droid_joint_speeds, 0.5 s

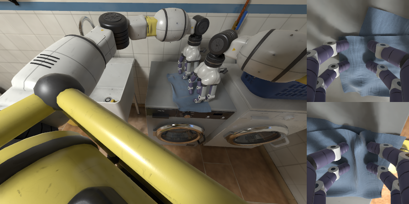R joints 98 7 -95 81 -82 88 30, 701 53 875, 0 -1 -100, -73 -68 0, 43, tips 30 -34 235, 29 34 235, -29 35 234, -29 -35 234. L joints 100 20 -101 63 -79 87 -94, 885 216 875, 1 -1 -100, -71 -71 0, 43, tips 30 35 234, 29 -34 235, -29 -34 235, -29 35 234. Torso joints 536. Camera 134 41 1395, 52 34 -78, 55 -84 0

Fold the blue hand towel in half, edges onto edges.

[-0.01, -0.03, 0.00, -0.06, 0.00, 0.00, -0.03, 0.87, 0.000, 0.017, 0.000, 0.000, -0.013, 0.000, 0.000, -0.009, 0.002, 0.000, 0.013, 0.002, 0.00, 0.01, 0.00, 0.05, 0.00, -0.01, 0.05, 0.86, 0.000, -0.014, 0.000, 0.000, 0.015, 0.000, 0.000, 0.015, 0.000, 0.000, -0.014, 0.001, 0.000]
